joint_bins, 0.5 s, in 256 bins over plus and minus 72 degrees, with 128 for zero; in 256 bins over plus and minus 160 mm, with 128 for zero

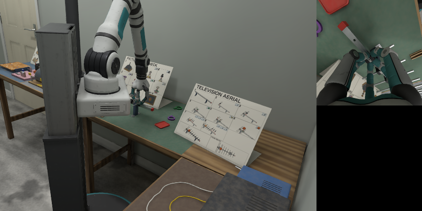R joints -58 32 123 1 24 -75, 283 365 99, 0 1 -100, -67 74 1, 15, tips 0 -12 146, 17 -6 145, 8 15 145, -8 16 144, -18 -6 145. Torso joints 697. Base. Camera 51 -974 676, 23 89 -40, 97 -22 7

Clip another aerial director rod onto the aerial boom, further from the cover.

128 127 128 128 129 128 0 128 112 142 148 120 146 124 149 140 133 149 139 109 120 147 128 128 128 128
